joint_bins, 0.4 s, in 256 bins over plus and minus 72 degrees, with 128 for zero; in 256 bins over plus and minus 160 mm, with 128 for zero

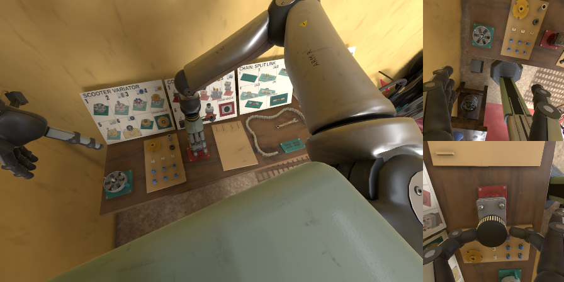R joints 109 18 -129 102 -55 10 -3, 514 -110 166, 1 -1 -100, -99 11 -1, 47, tips 0 -33 129, 23 97 134, 0 31 131, -23 100 131. L joints 152 45 -131 126 -73 37 -109, 415 250 421, 0 0 -100, 0 -100 0, 126, tips 0 76 145, 23 -74 147, 0 -74 147, -23 -74 147. Torso joints 867. Base. Head -23 57. Camera 120 -26 740, 50 -21 -84, -39 -92 0

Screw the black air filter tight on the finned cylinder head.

127 129 129 128 127 128 43 94 128 128 128 128 126 129 128 128 128 128 128 128 128 128 128 128 128 128 128 255 128 128 128 128 128 128 128 128 128 128 128 128 129 128 128 128 128 128
